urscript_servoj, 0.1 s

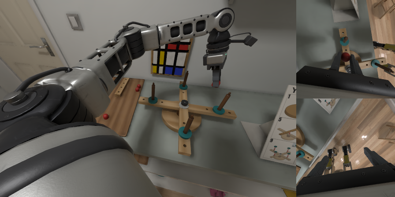R joints 116 49 -93 116 -68 97 -112, 363 -178 269, 0 0 -100, 0 -100 0, 110. L joints 98 37 -85 75 106 -85 143, 548 158 238, 8 -33 -94, -97 -24 0, 27. Torso joints 389. Base. Head 49 41. Camera 95 64 470, 49 57 -66, 76 -65 0
servoj([2.0183, 0.8619, -1.6180, 2.0297, -1.1792, 1.7017, -1.9551]) # right
rq_move(0) # right
servoj([1.7080, 0.6483, -1.4873, 1.3037, 1.8471, -1.4851, 2.4899]) # left
rq_move(193) # left
set_torso([0.389])
set_base([0.000, 0.000, 0.0000])
set_head([0.8591, 0.7212])

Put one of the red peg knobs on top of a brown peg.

servoj([2.0182, 0.8618, -1.6180, 2.0306, -1.1789, 1.7011, -1.9537]) # right
servoj([1.7097, 0.5629, -1.4819, 1.2530, 1.8361, -1.4762, 2.5241]) # left
rq_move(254) # left
set_base([0.000, 0.000, -0.0002])
